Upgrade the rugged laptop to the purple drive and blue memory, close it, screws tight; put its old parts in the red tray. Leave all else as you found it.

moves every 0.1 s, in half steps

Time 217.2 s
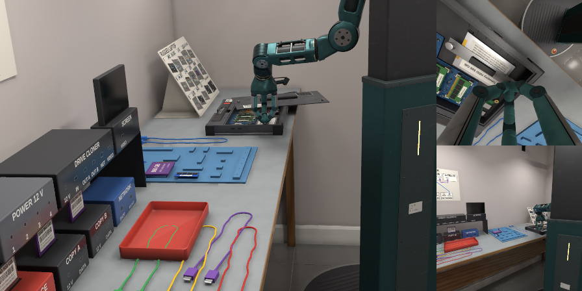C519 R525645728500600500494500400000t500493653i505503651m494503652e586572692

R498500500500606500500
R500498498500606498500
R500498498498606498500
R498500500498606500500
R498500502498606500500
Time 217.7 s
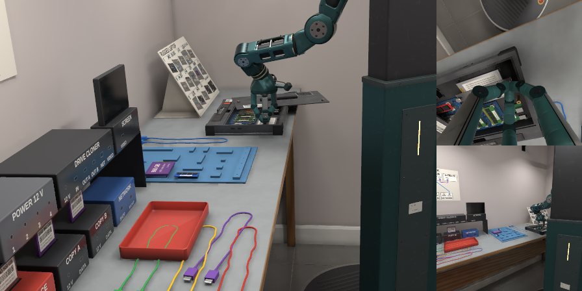C519 R525645728499600501408500460000t500493653i505503651m494503652e569566699

R500500502498606500500
R500500500498606498500
R500498500498606498500
R500498502498606500500
R500500502498606500500
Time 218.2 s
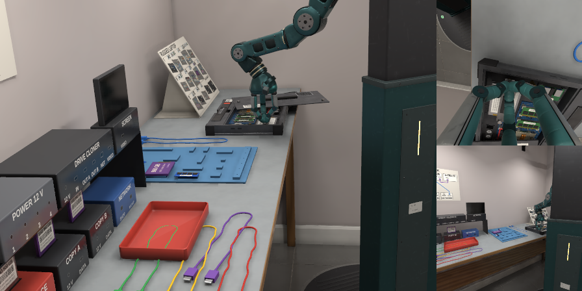C519 R525645728501600500412501548000t500493653i505503651m494503652e563561708

R500500500500604502500
R502500500502606502500
R502500500502606502500
R502500500500604502500
R502502500500604502500
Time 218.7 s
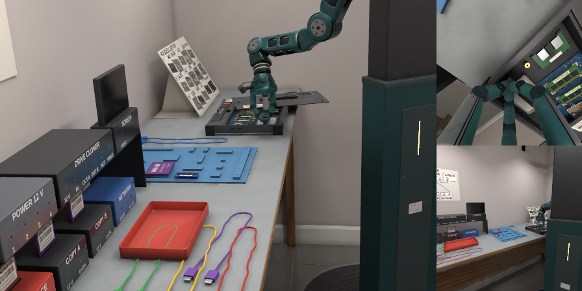C519 R525645728500600500503500600000t500493653i505503651m494503652e574566708

R500502500500606500500
R500500500500606500500
R502500500500606502500
R502500498500606502500
R502500498502606500500
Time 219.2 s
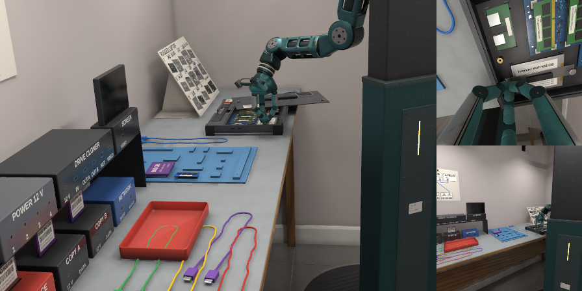C519 R525645728500600499587500550000t500493653i505503651m494503652e589572698

R502502500502604500500
R500502500502600500500
R500500500502590500500
R500500500502582500500
R500500500502554500500
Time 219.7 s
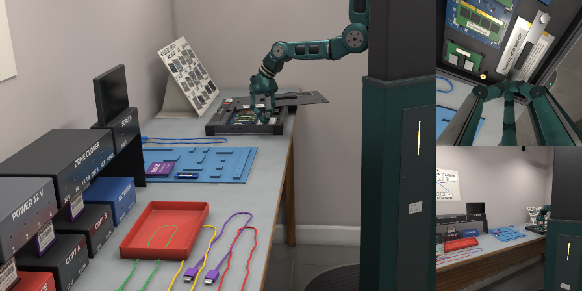C519 R525645728500600499595500468000t500493653i505503651m494503652e597574690

R498500500502520500500
hold
hold
R500508500500500500500
R502512500500494500500
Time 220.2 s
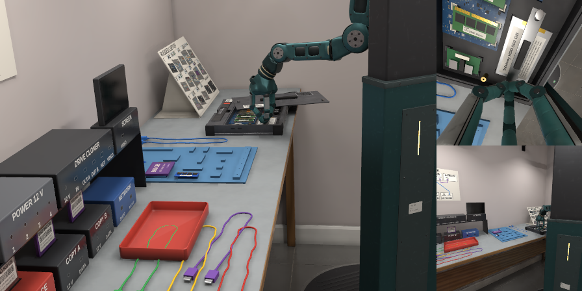C519 R525645728500600500593500464000t500493653i505503651m494503652e597574690

R502510500500466500500
R502510500500438498500
R502510500500420498500
R502508500500406500500i481489487
R502508502498396500500
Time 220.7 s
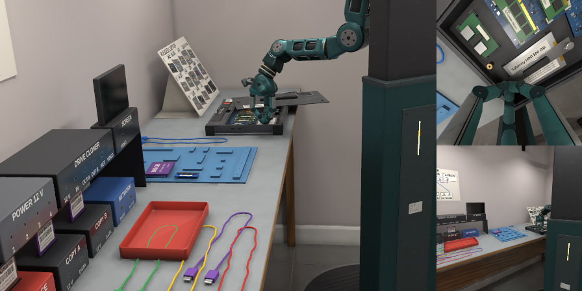C519 R525645728500600501595500530000t500493653i505503651m494503652e594573693

R500508502498392500500
R500508502500392500500
R500508502500392500500
R498508502498392498500
R498508502498392498500
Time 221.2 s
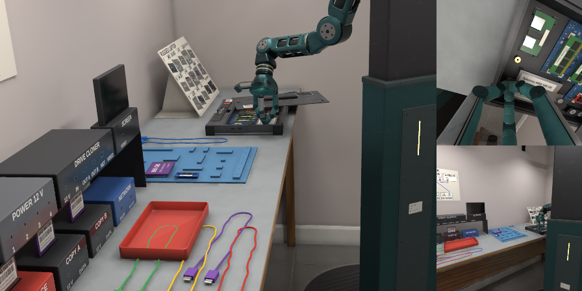C519 R525645728500600501534499594000t500493653i505503651m494503652e580569705

R498508502498392500500
R498508500498392500500
R498508500498392498500
R498508500500392498500
R498508500500392498500
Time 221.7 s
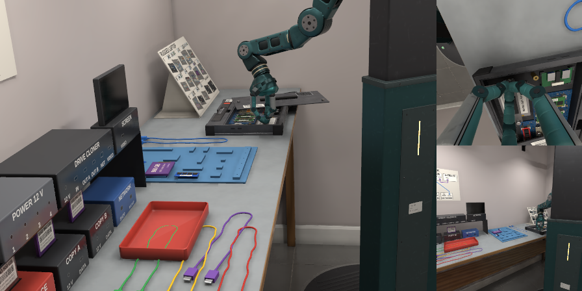C519 R525645728499600501431499572000t500493653i505503651m494503652e566562710

R498508500500392498500
R498508498500394498500
R498508498500392498500
R498508498498392500500
R498508498498392500500
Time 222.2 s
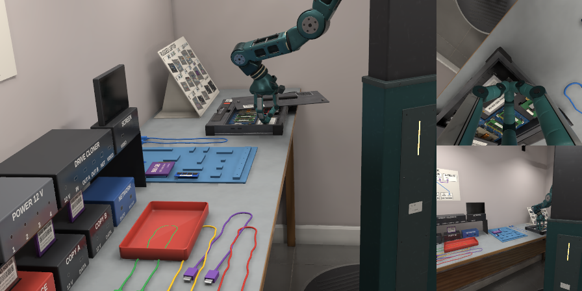C519 R525645729499600500402499481000t500493653i505503651m494503652e564563703

R498508498500392498500
R499508496502392498500
R501508496502392500500
R500508498500392500500
R500508498500392500500
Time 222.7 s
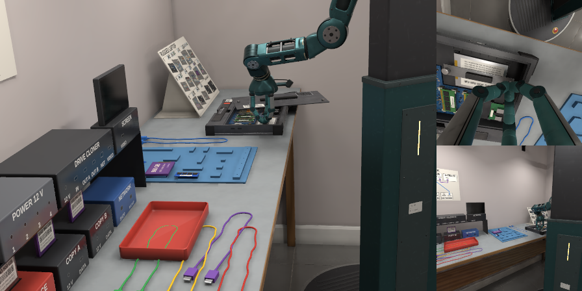C519 R525645728500600500464500407000t500493653i505503651m494503652e578570695

R500508498500394500500
R502508498500394500500
R502508498500392500500
R502508498500396500500
R502508498500408502500
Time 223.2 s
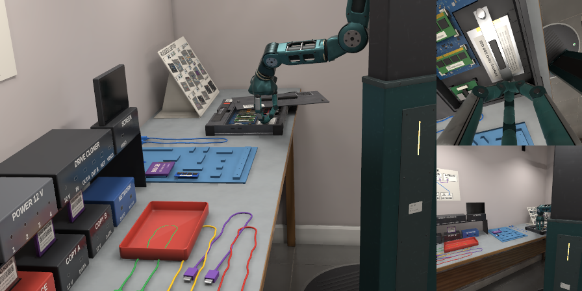C519 R525645728501600500557499418000t500493653i505503651m494503652e593573691

R502508498500418502500
R502508500500440502500
R502508500500472500500
hold
R502508500500500500500
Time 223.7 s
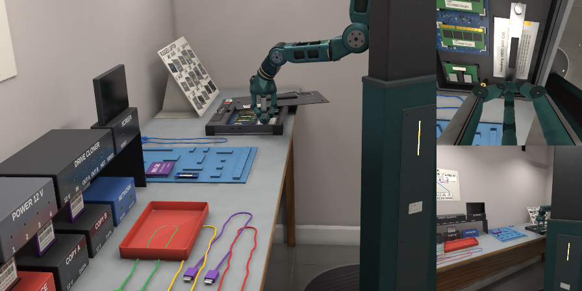C519 R525645728500600500582500443000t500493653i505503651m494503652e597574690

hold
hold
R502504500
R502498500
R502496500500520498500
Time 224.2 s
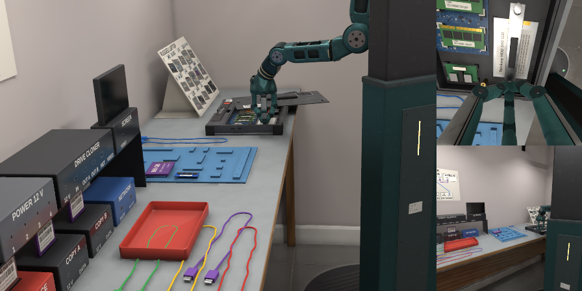C519 R525645728500600500580500441000t500493653i505503651m494503652e597574690

R502496500500554500500t500515492i483490489m518490488
R500498498500578500500t500517490i480489486m521488485
R498500498500592500500
R496498501500602500500
R498500502500606500500
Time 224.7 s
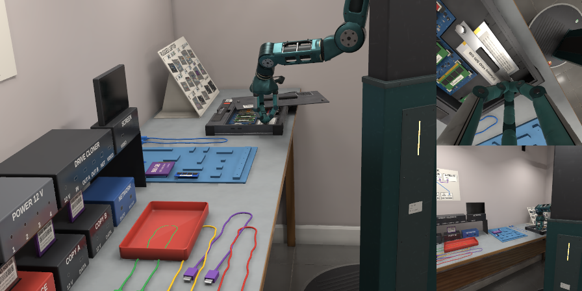C519 R525645728500600500522500402000t500493653i505503651m494503652e590573691

R498500500500606500500
R498500500500606500500
R498500500500606500500
R498500500498606498500
R500498500498606498500
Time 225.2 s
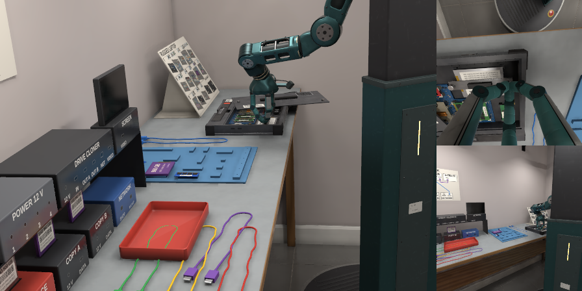C519 R525645728499600501423500437000t500493653i505503651m494503652e573568696

R500498500498606500500
R498500500498606500500
R498500502497606495500
R500500502495606493500
R500500502499606496500
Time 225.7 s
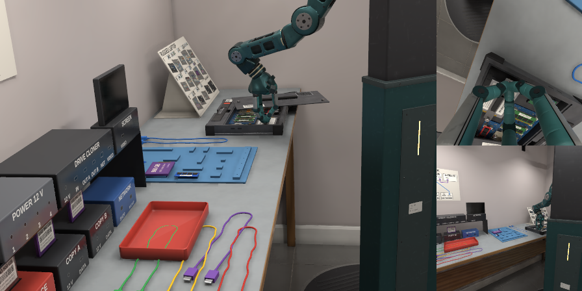C519 R525645728503600499405503531000t500493653i505503651m494503652e561560707

R500500502500606498500
R500498500502606502500
R502498500505606507500
R504500501503604505500
R502502500500604502500
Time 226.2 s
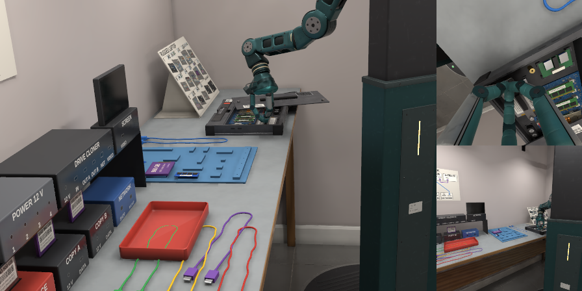C519 R525645728500600500475500597000t500493653i505503651m494503652e570564710

R500502500500606502500
R502500500500606500500
R502500500500606500500
R502502498502606502500
R502504498502606502500
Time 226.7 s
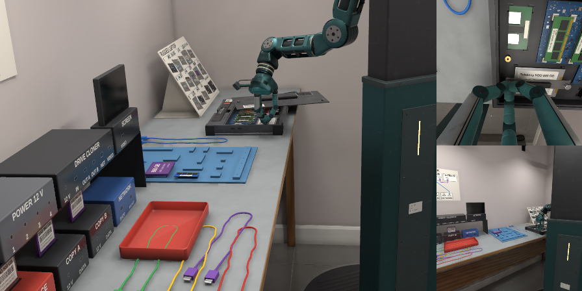C519 R525645728500600500569500572000t500493653i505503651m494503652e585571702

R502506500500606500500
R500508500500606500500
R500510500502602500500
R502510500502592500500t500515492i483490489m518490488
R502510500502584498500t500514492
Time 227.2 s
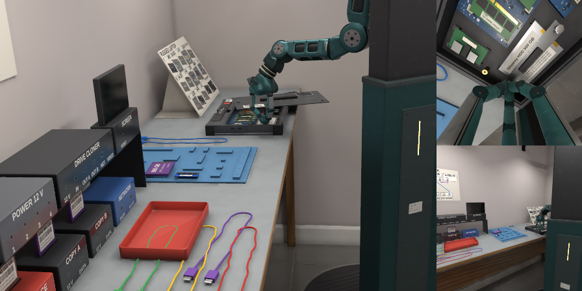C519 R525645728500600499599500486000t500493653i505503651m494503652e596573692

R498510500502566498500t500515491m518489487
R498508500502534500500t500516490i482489488m520489486
Rt500517490i481489487m521488485
R500508500502500498500
hold
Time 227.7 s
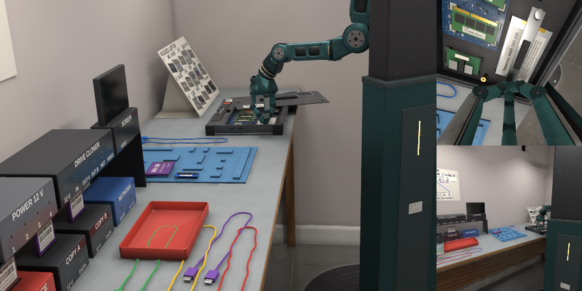C519 R525645728499600500593501463000t500493653i505503651m494504652e597574690

hold
R502510500500466498500
R502510500500432498500
R502508500500416498500
R502508500500404498500
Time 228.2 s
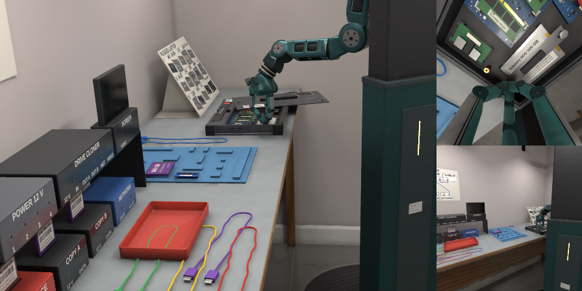C519 R525645728500600500599500511000t500493653i505503651m494503652e595573692

R502508500500394500500
R500508500500390500500
R500508502500390500500
R500508502500390498500
R500508502500390498500
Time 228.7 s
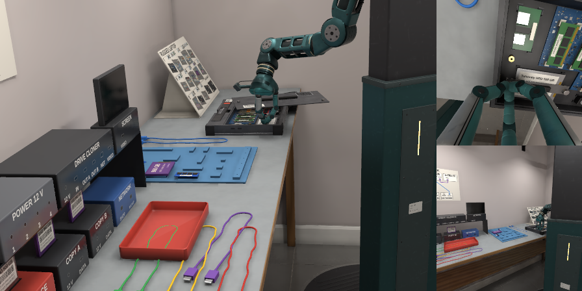C519 R525645728499600501553500585000t500493653i505503651m494504652e584570703

R500508502500392498500
R498508502498392498500i481489487
R498508502498390498500
R498508500500390500500
R498508500500390498500
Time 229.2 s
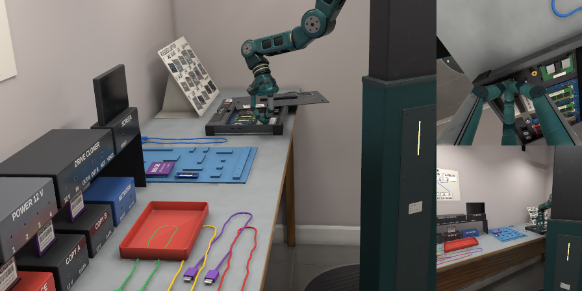C519 R525645728499600501448499585000t500493653i505503651m494504652e569563710

R498508500500392498500
R498508500500392498500
R498508500500390498500
R498508498500390498500
R498508498500390498500
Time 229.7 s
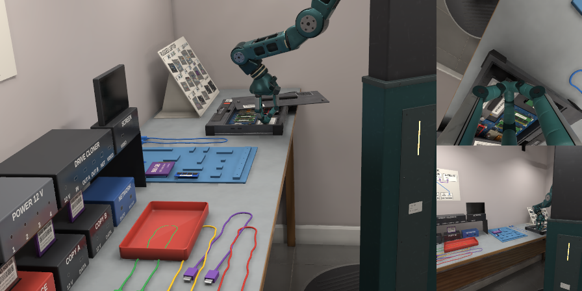C519 R525645728499600500400499501000t500493653i505503651m494504652e563562705

R498508498500390498500
R498508498500392498500
R500508498502392498500
R500506498502390498500
R500506498502390498500
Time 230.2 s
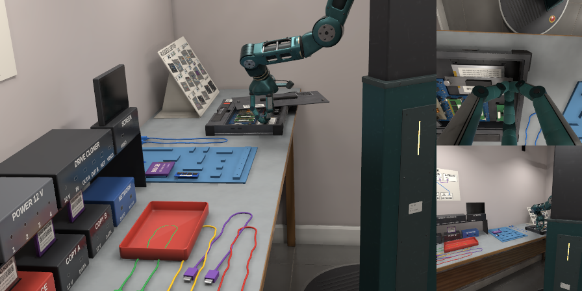C519 R525645728499600499446499416000t500493653i505503651m494503652e574568696

R502504498502392498500
R502504500502392500500
R502502500500392500500
R502502500502392498500
R502500500502396500500
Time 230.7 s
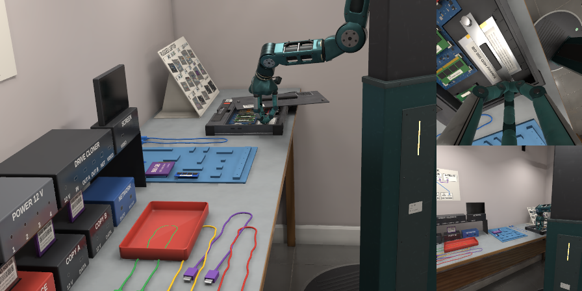C519 R525645728500600499542499409000t500493653i505503651m494503652e591573691

R502498500502406500500
R502496502502414500500
R502490502502442502500
R500482502502476502500
R502476500
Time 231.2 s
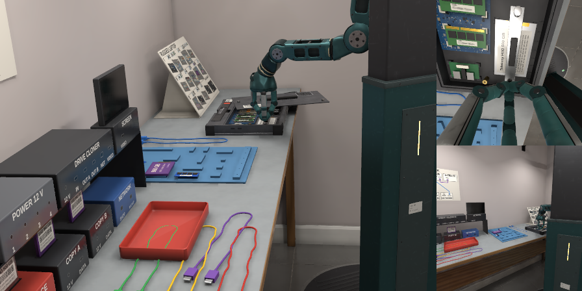C519 R525642728500600500582500443000t500493653i505503651m494503652e598574689

R502472500
R500478500
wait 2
Rt500516491
Rt500509495i487492492m515492490
Rt500487504i510506504m491505503
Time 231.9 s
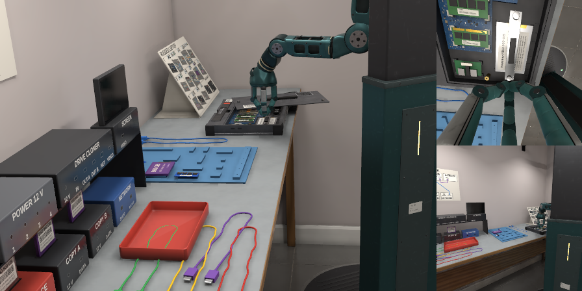C519 R525639728500600500582500443000t500493653i505503651m494503652e599574689

Rt500451507i542524508m459524507
Rt500437503i561535503m442533503
Rt500445498i557533497m447531498
Rt500467494m466519494
Rt500481495i516509495m482510494
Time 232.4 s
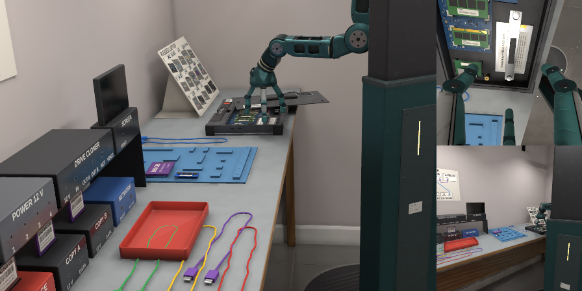C519 R525639728500600500582500443134t500426656i567539655m436537656e599574689

hold
Rt500494498
hold
R500500502t500502500i499500500m500500499
R500496512500516500500t500511500i494497500m505497500
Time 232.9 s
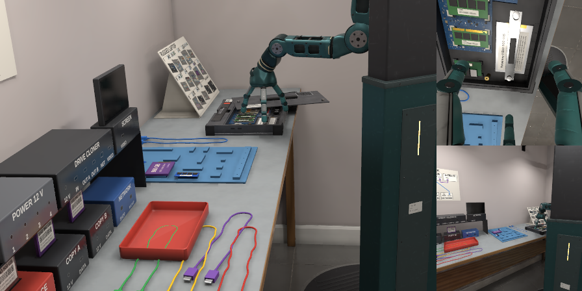C519 R525639728500600500582500443148t500415653i573542653m427542653e599574689

R502492527500540500500t500513500i490494500m510494500
R502494537500562500500t500510499i491495499m510494500
R504498541500578500500t500507499i492495499m510494500
R503516547500566500500t500505500i491495500m510494500
R504540551500540500500t500505500i490494500m510494500
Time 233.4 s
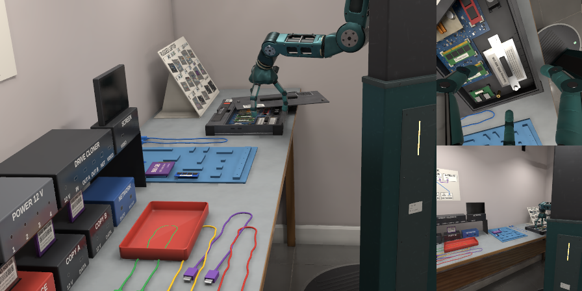C519 R526638737499600500544500410123t500430652i560535653m440534653e592573693

R506536537500518498500t500505500i490494500m510494500
R504514515t500507500i490495500m510494500
R500502502502500500500t500508500i490494500m510494500
R500500498t500508500i490494500m510494500
Rt500508500i490494498m510494496
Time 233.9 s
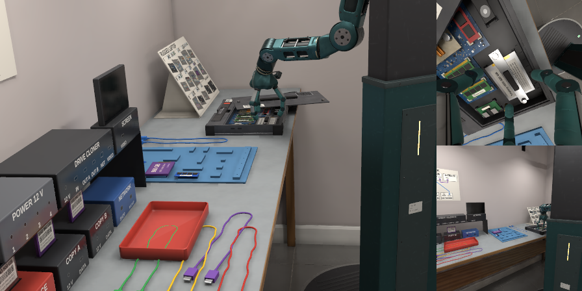C519 R527644743500600500533500405090t500441653i544525653m457525653e589572695

Rt500509500i490494493m510494491
Rt500509500i490494488m510494487
Rt500510499i489494486m510494487
Rt500512493i490494490m510494492
Rt500512489i491495495m509495496
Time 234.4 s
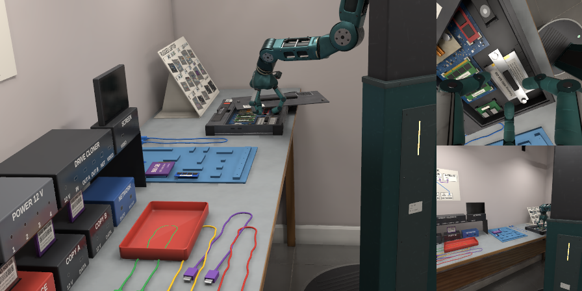C519 R526644743500600500533500406058t500454652i529517639m472516638e589572695

Rt500512486i492495498m505497499
Rt500511490i495497500m505497500
Rt500509494i496498500
Rt500507498
Rt500506500
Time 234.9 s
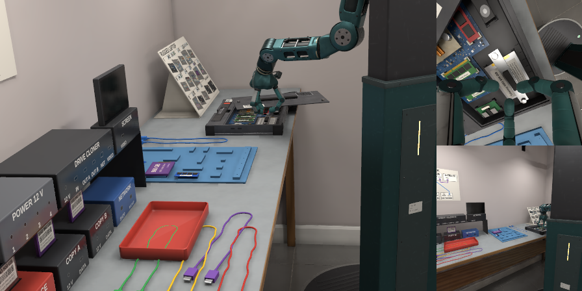C519 R527644743500600500533500406032t500472637i520511637m480511637e589572695

Rt500505500
Rt500498500i498499499m503499499
Rt500499498i495497497m505497497
Rt500502500i501500500m500500499
Rm498501501
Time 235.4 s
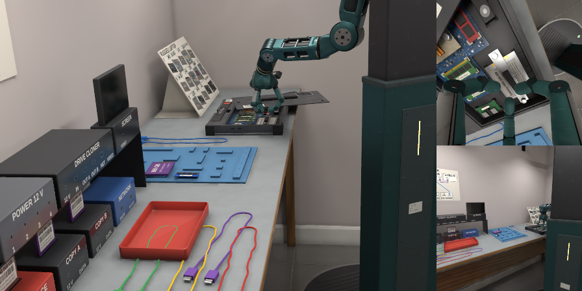C519 R527644743500600500533500406025t500476635i516509635m484509635e589572695

hold
Ri501501501
hold
R500504500
R500524500498498498500
R498542500497498495500
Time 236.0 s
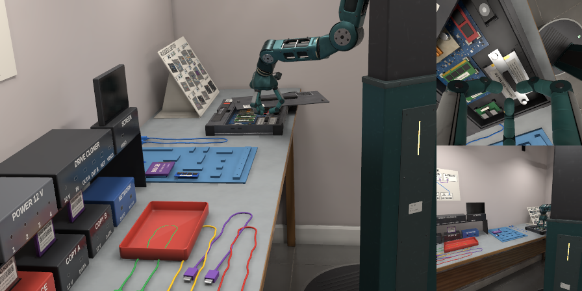C519 R527646743500600500533499406027t500478637i519511637m481511637e588572695

R498540502
R500528502
R502516500
R502506498498500500500
Rt500499501
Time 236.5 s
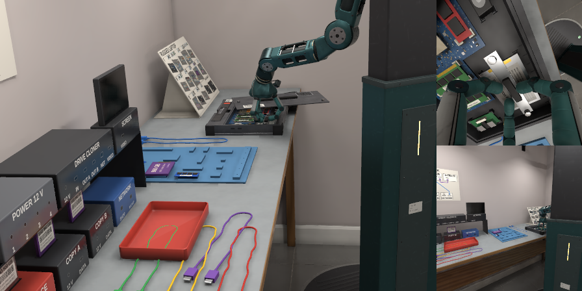C519 R526652743502600498534498406026t500479636i519511636m481511636e585571697

hold
Rt500502501i498499500m502499500
Rt500504501i496498501m504498501
hold
Rt500503501i501500501m504498501
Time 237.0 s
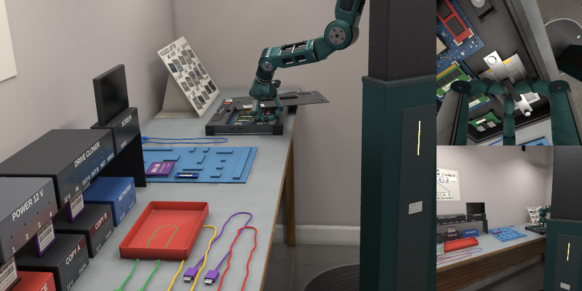C519 R526652743502600498534498406020t500483636i517510636m484509636e585571697

R500506498500500500500t500498501i499500500m501500500
Rt500500499i496498498m503498498
R500504498t500502498i493496496m505497496
R500498500t500504497i491495495m507496495
R500492500
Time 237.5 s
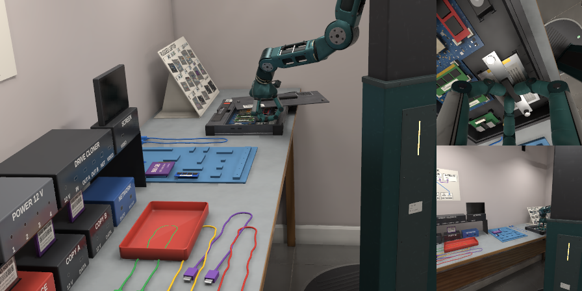C519 R526652743502600498534498406015t500485634i515509635m487507635e585571697

R500488500t500503499i493496496m505497496
R500488500t500501500i494497497m503498498
R500488500
R500488500
hold
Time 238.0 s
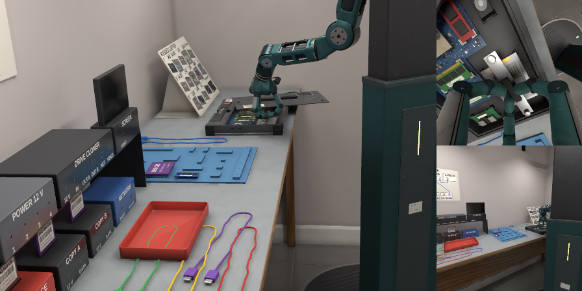C519 R526649743502600498534498406014t500486634i516509636m488507635e586572696

R500498500
hold
hold
R500494500
R500488500
R499480496
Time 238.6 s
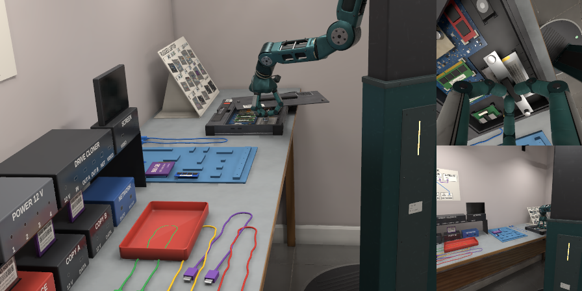C519 R526647743502600498534497406014t500486634i516509636m488507635e587572696

R498474488500498500500
R492480470500494500500
R485490453500490500500
R475496439502486500500
R466498432502486502500
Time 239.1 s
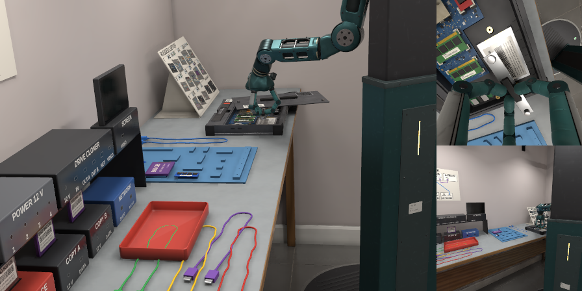C519 R522643731501600500542499409014t500486634i516509636m488507635e589572693

R464500430500486502500
R467500428500484502500
R471500427500484502500
R475500423500486502500i493496497m504498498
R479500424500486502500i494496497m503498498
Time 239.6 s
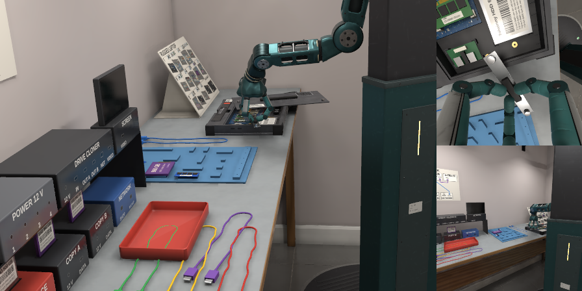C519 R514643713500600500553500415014t500486634i516509636m488507635e588572689

R482500422500486502500
R486500421502484502500t500501499i493496496m504498497
R488500421502484502500t500501500i494496497
R488500423500486502500
R483498425500486502500i493496496
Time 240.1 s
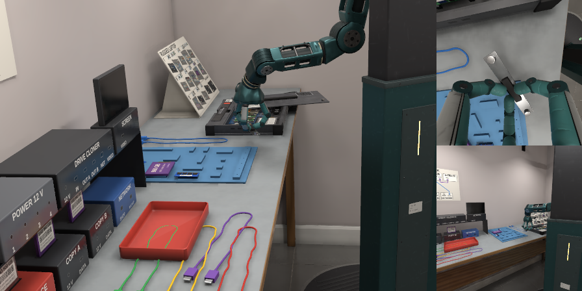C519 R509643689498600502566503425014t500486635i516509636m488507635e587572685

R482500422500484500500i494496496
R479502424500484500500
R480504434500486500500t500501499i493496496
R484510447500490500500i494496496
R491520468500494502500
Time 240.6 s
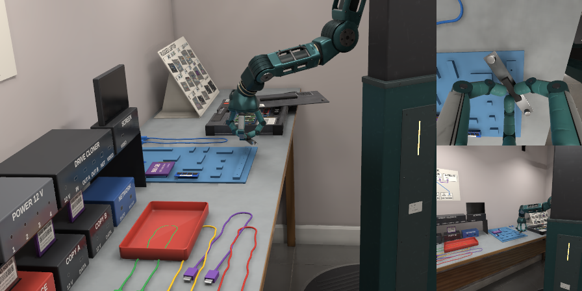C519 R504645672497600503574504433014t500486635i516509636m488507635e580570679

R494526487
R499522496
R500514498
hold
hold
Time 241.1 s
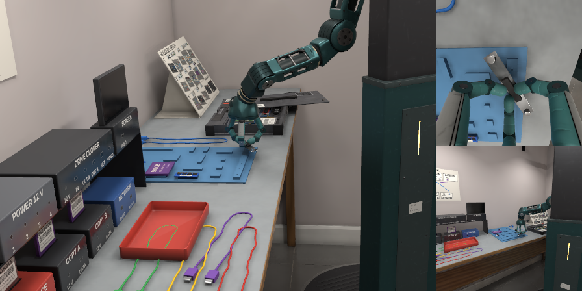C519 R504649671496600503575504434014t500486635i516509636m488507635e578570678

hold
hold
R500510502
R501520504498498502500
R501518504497498504500
R502514502
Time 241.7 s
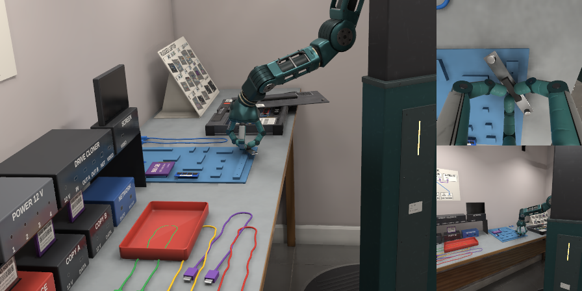C519 R504652671495600502575505434014t500486635i516509636m488507635e578570679

R500510502
R500506502
R500502500
hold
hold
hold
